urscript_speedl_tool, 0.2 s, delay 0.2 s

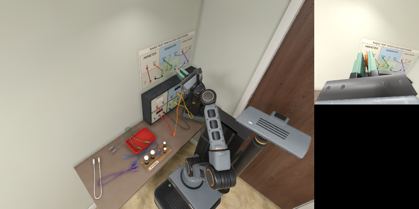R 121 406 671, -62 -24 75, 76 -40 50, 11. Base. Camera 1039, 1 68 73, 100 -1 0

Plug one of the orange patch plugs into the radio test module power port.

speedl(in_tool([0.000, 0.000, 0.000, 0.00, 0.00, 0.00]), a=5)
rq_move(255)
set_base([0.000, 0.000, 0.00])
